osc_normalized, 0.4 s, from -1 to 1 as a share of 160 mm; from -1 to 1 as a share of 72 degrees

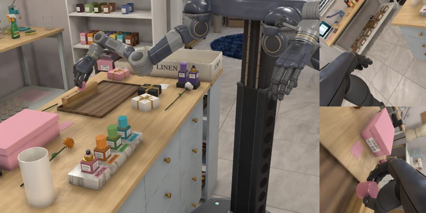R 471 -615 138, 18 -35 -92, 91 42 2, 29, tips 15 23 124, 25 67 125, 7 68 125, -10 41 59, -21 41 54. L 356 399 350, 0 0 -100, -100 0 0, 96, tips 15 12 123, 21 -106 124, 4 -106 125, -13 -107 122, -28 -104 102. Base. Camera 1259 902 737, -59 -70 -40, -75 66 -3

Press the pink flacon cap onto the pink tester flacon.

[0.321, 0.606, 0.196, 0.003, -0.005, 0.007, 0.69, 0.000, 0.000, 0.000, 0.000, 0.000, 0.000, 0.000, 0.000, 0.000, 0.000, 0.006, -0.009, -0.003, 0.007, -0.005, 0.001, 0.005, -0.002, 0.000, 0.000, 0.000, -1.00, 0.000, 0.000, 0.000, 0.000, 0.000, 0.000, 0.000, 0.000, 0.000, 0.000, 0.000, 0.000, 0.000, 0.000, 0.000, 0.000, 0.000, 0.000]
